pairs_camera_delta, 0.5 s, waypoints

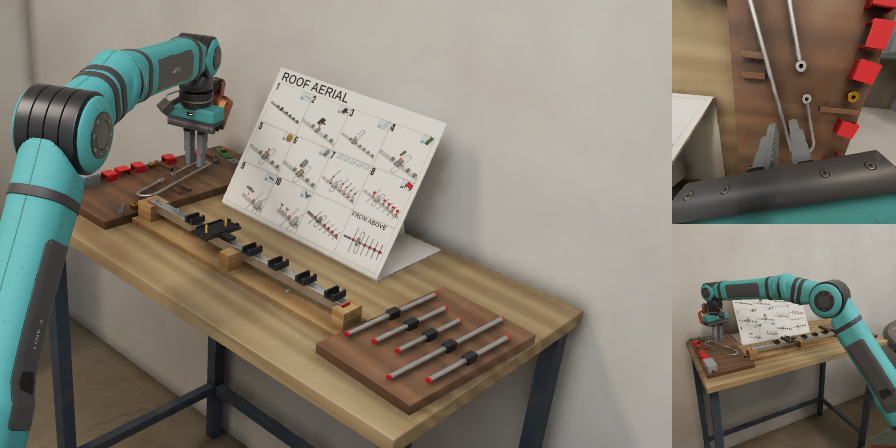R -298 -137 1833, -8 90 42, -91 -24 35, 16. Camera 731, 8 -90 -42

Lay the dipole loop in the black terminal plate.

position x=+0 y=+21 z=+9 rotation rx=+0.0 ry=-0.5 rz=-0.2
